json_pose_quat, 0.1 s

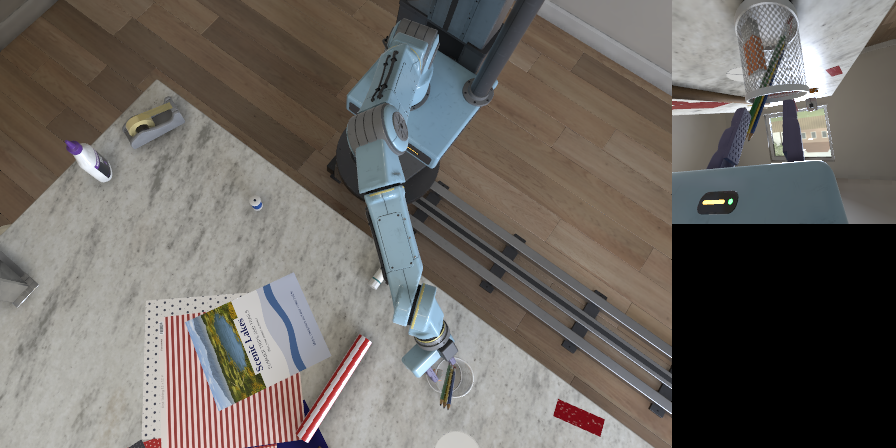R 630 497 120, 13 69 -71, -98 18 0, 40. Camera 764 291 1108, -22 -15 -96, -62 79 1
{"arm": {"position": [0.630, 0.497, 0.120], "rotation": [0.293, -0.594, 0.709, 0.243], "gripper": 0.040}}

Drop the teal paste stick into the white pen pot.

{"arm": {"position": [0.630, 0.494, 0.125]}}
